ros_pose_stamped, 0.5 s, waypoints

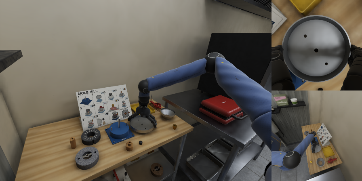R 822 -213 29, 16 -14 -98, -70 -71 -2, 152, tips 0 -111 164, 15 107 167, -15 108 166. Base. Camera 146 287 666, 78 -49 -39, -51 -86 5
pose: {position: {x: 0.8219, y: -0.2127, z: 0.0287}, orientation: {x: 0.920, y: -0.377, z: 0.102, w: 0.032}}
gripper: {position: 0.1523}
thumb: {thumb_x: 0.0000, thumb_y: -0.1112, thumb_z: 0.1635}
index: {index_x: 0.0152, index_y: 0.1069, index_z: 0.1668}
middle: {middle_x: -0.0152, middle_y: 0.1076, middle_z: 0.1659}
base: {forward: 0.0000, left: 0.0000, turn_left: 0.000}

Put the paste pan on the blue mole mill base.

pose: {position: {x: 0.7852, y: -0.1734, z: 0.1158}, orientation: {x: 0.964, y: -0.242, z: 0.104, w: 0.019}}
thumb: {thumb_x: 0.0000, thumb_y: -0.0907, thumb_z: 0.1738}
index: {index_x: 0.0152, index_y: 0.0901, index_z: 0.1747}
middle: {middle_x: -0.0152, middle_y: 0.0916, middle_z: 0.1737}
